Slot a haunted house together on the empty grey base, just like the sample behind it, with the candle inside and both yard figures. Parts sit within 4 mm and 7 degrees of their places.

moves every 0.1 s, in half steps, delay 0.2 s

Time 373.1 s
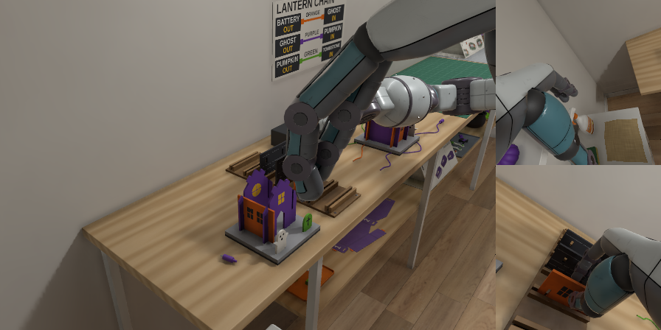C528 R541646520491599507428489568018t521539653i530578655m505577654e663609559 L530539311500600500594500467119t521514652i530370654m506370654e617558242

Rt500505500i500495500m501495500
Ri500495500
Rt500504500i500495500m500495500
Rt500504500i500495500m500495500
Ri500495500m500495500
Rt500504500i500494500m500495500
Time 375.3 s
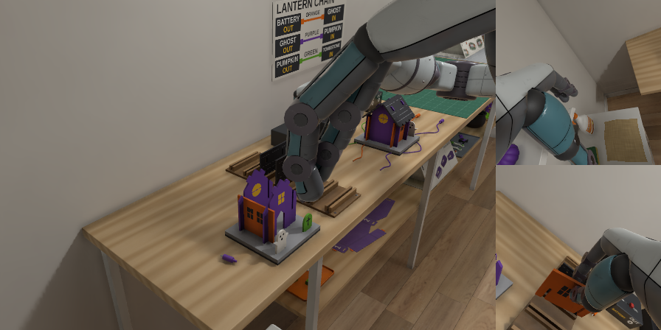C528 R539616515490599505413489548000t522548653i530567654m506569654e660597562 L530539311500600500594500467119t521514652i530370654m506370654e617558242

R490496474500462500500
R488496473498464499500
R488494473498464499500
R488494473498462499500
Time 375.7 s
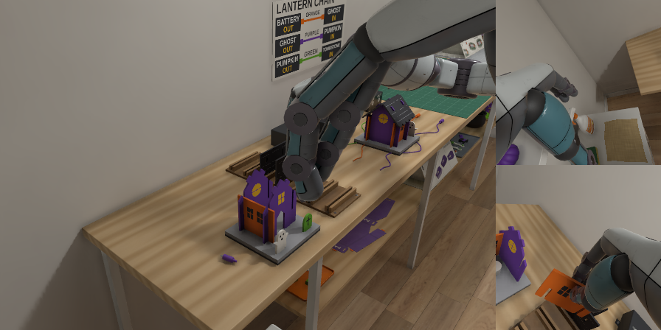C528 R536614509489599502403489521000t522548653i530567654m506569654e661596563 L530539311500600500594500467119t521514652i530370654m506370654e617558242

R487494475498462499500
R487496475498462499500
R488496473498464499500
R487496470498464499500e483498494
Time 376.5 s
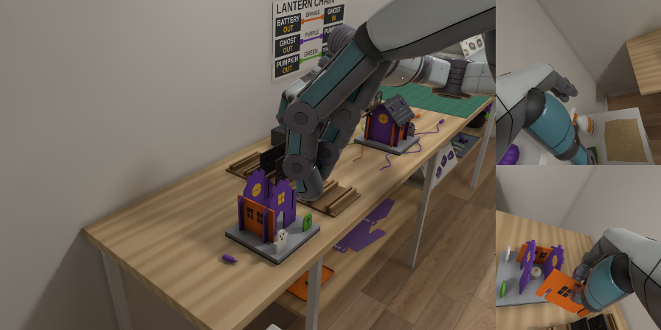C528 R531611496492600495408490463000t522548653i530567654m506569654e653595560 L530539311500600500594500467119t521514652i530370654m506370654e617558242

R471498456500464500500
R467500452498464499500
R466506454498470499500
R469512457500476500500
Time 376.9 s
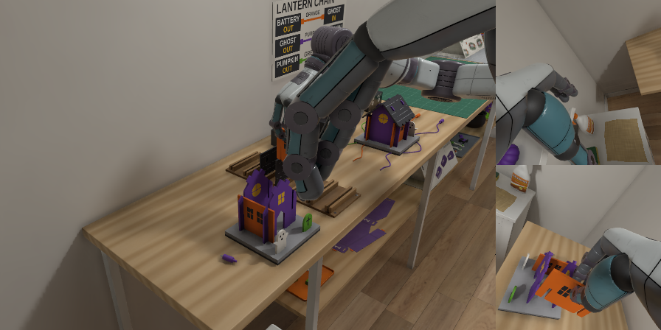C528 R526610488493600493420490441000t522548653i530567654m506569654e645596556 L530538311500600500594500467119t521514652i530370654m506370654e617558242

R478516471500486500500
R486518483
R494512493
hold
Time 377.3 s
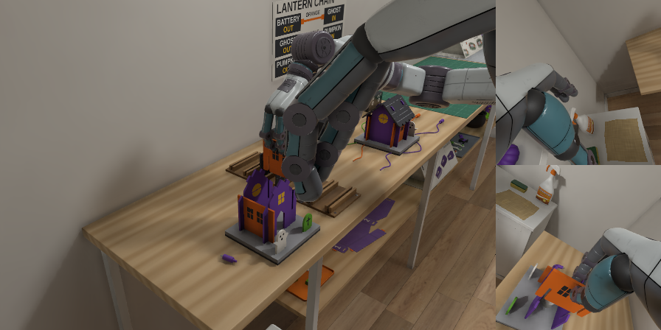C528 R520613479495599491432490428000t522548653i530567654m506569654e634598549 L530539311500600500594500467119t521514652i530370654m506370654e617558242

hold
hold
R502504501499498502500
R504506502498496504500
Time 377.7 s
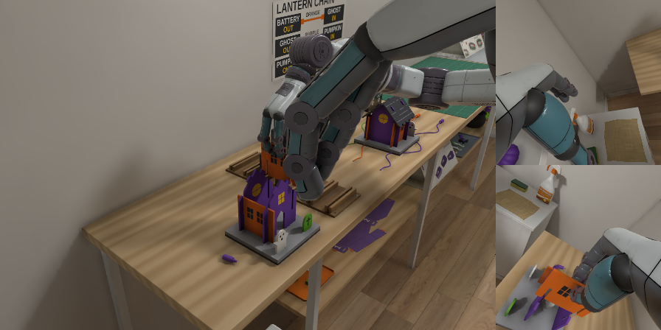C528 R519614478495599491432490428000t522548653i530567654m506569654e634599549 L530539311500600500594500467119t521514652i530370654m506370654e617558242

R504510502
R502514501
R501522498
R501528498
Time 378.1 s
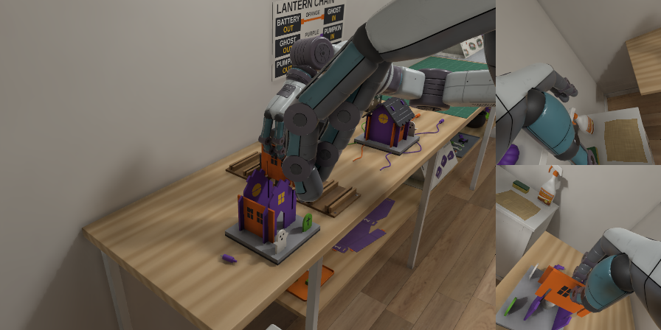C528 R519616478493599491433488427000t522548653i530567654m506569654e635601549 L530539311500600500594500467119t521514652i530370654m506370654e617558242

R500532500e508508501
R500536500
R502540501
R502544501
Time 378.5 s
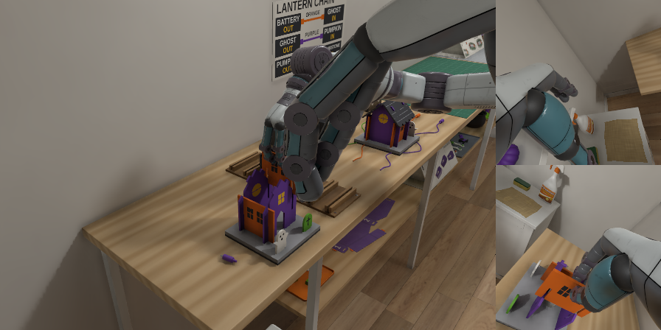C528 R519621478493599491433488427000t522548653i530567654m506569654e636603549 L530539311500600500594500467119t521514652i530370654m506370654e617558242

R500540500
R501540498
R500540500
R500538500
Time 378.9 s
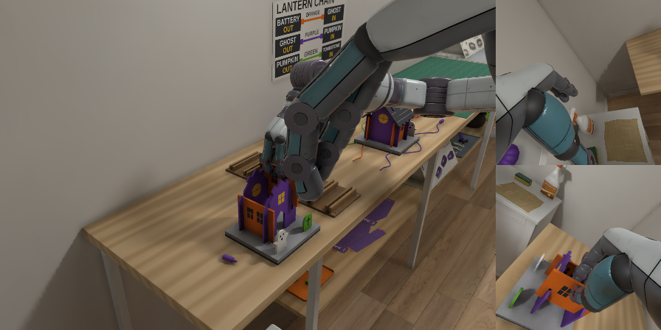C528 R520630478493599490433488427000t522548653i530567654m506569654e638607549 L530539311500600500594500467119t521514652i530370654m506370654e617558242

R500536500
R500534500
R500528500
R501522498
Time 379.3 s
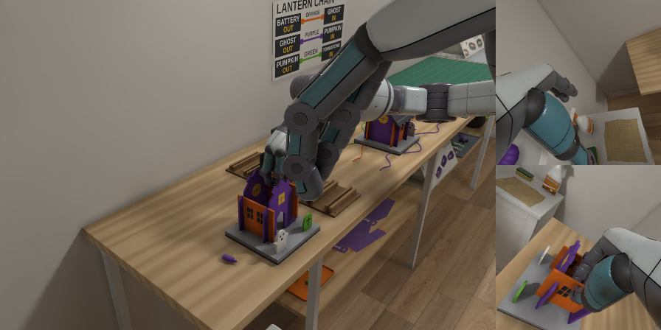C528 R520639478493599490433488427000t522548653i530567654m506569654e640611547 L530539311500600500594500467119t521514652i530370654m506370654e617558242

R501514498
R500510500e501498503
R500506500
hold
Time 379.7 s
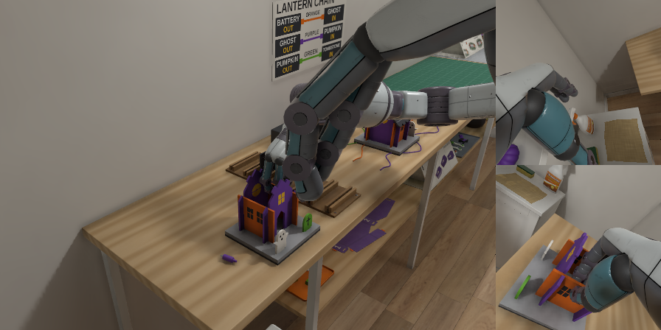C528 R520644478493599490433488427000t522548653i530567654m506569654e640612547 L530539311500600500594500467119t521514652i530370654m506370654e617558242

hold
Rt501512496i499492497m500495498
Rt500504499i500497499m500498499
Rt500499500i500501500m500501500
hold
Ri500501500m500501500
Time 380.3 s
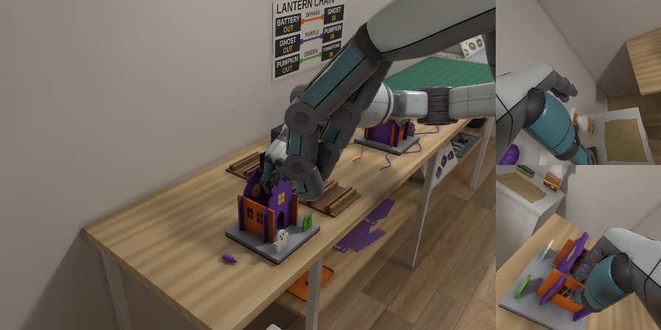C528 R520644478493599490433488427001t521547653i530568654m505569654e640612548 L531539311500600500594500467119t521514652i530370654m506370654e617558242

Rt500499500i500501500m500501500
Rt500497500i500503500m500503500
Rt500493500i500507500m500507500
hold
hold
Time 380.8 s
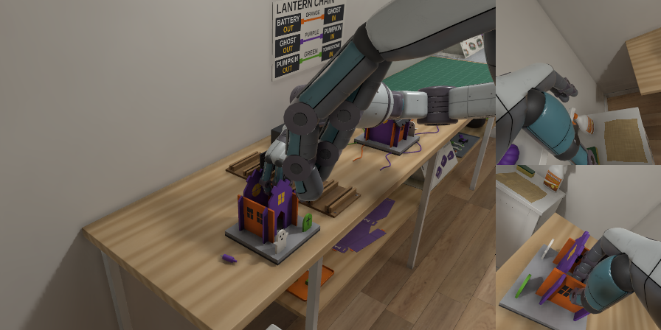C528 R520644478493599490433488427006t521545653i530570654m505571654e641612548 L530539311500600500594500467119t521514652i530370654m506370654e617558242

R500496500i500502500
R500478500
R501456503
R506434507500504500500
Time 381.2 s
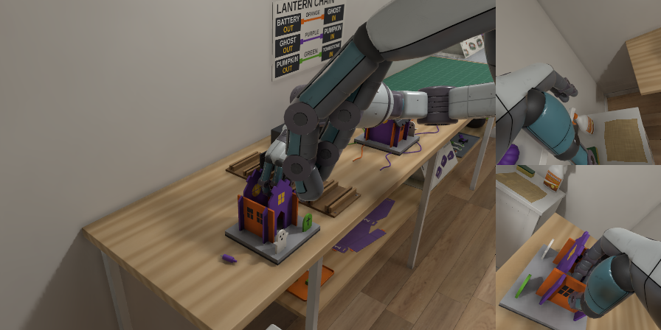C528 R520644478493599490433488427018t521539653i530577654m505577654e641612548 L530539311500600500594500467119t521514652i530370654m506370654e617558242

R511424514500512500500
R522432525500522500500
R532452536500532500500
R536470542500536500500e554474537
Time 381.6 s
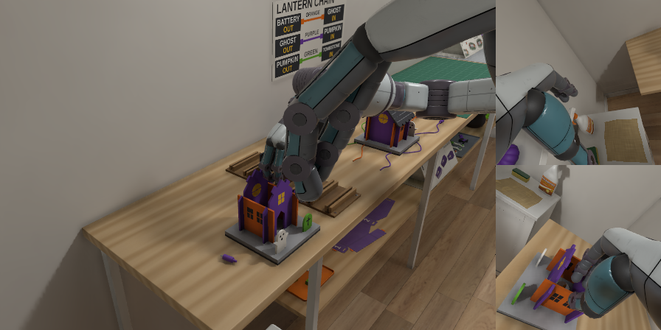C528 R521629480492599491428488431018t521539653i530577654m505577654e642606551 L530539311500600500594500467119t521514652i530370654m506370654e617558242

R533480543500538500500
R525490542498538499500
R518496539498536499500
R511500538501536498500
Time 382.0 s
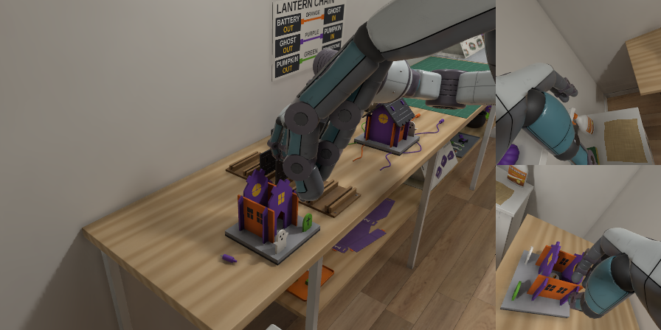C528 R528623488491599493414489450018t521539653i530577654m505577654e651602557 L531538311500600500594500467119t521514652i530370654m506370654e617558242

R506502540501536498500
R501506538500536500500
R498510539502536501500
R496512538503536499500
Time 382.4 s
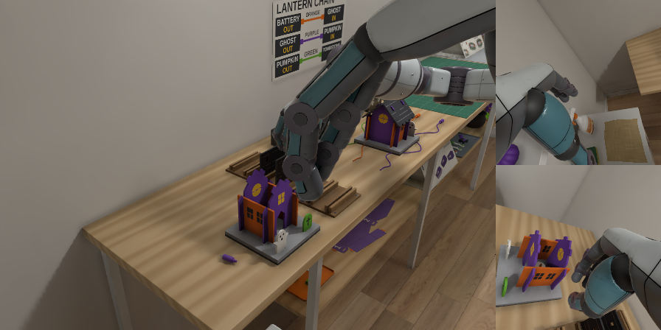C528 R531623498490599495403489479018t521539653i530577654m505577654e658601560 L530539311500600500594500467119t521514652i530370654m506370654e617558242

R494512539501538498500
R492512538500538500500
R492512538502536501500
R492512538503536499500e491502496
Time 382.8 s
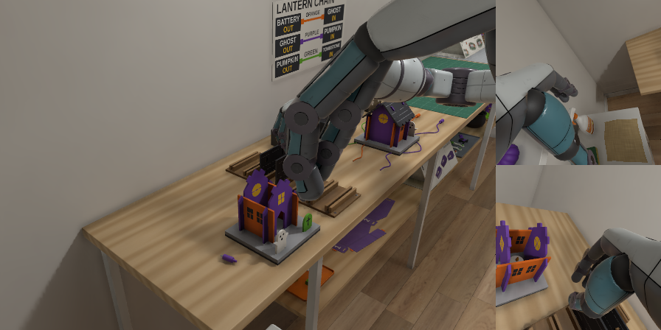C528 R530625506490599498401490504018t521539653i530577654m505577654e659602560 L530539311500600500594500467119t521514652i530370654m506370654e617558242

R492512538503538499500e487502494
R492512538503538499500e485506493
R493516536501536498500e484510491
R493518536501536498500e483510490
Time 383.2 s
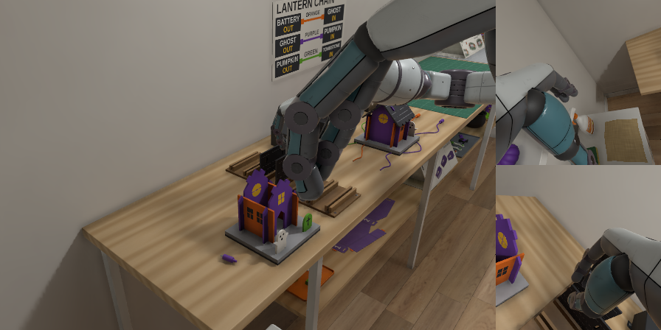C528 R528628515490599501406490532018t521539653i530577654m505577654e658603559 L530538311500600500594500467119t521514652i530370654m506370654e617558242

R495522540503536499500e484510491
R499536541503534499500e491516491
R502546540501530498500e497518492
R507552529501518498500e509518495
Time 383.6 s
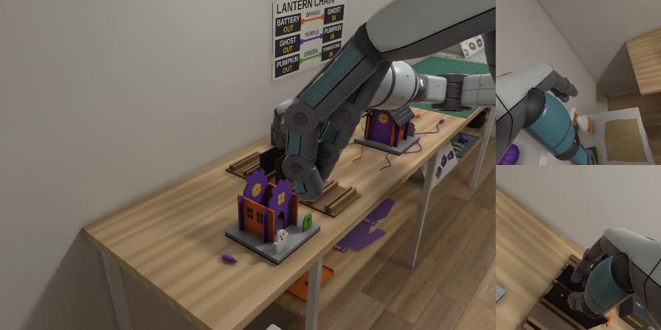C528 R527632523491600504418491556018t521539653i530577654m505577654e655605557 L530539311500600500594500467119t521514652i530370654m506370654e617558242

R510550517e518516499
R510542511e517514501
R506530507e513510501
R504516502e508504501
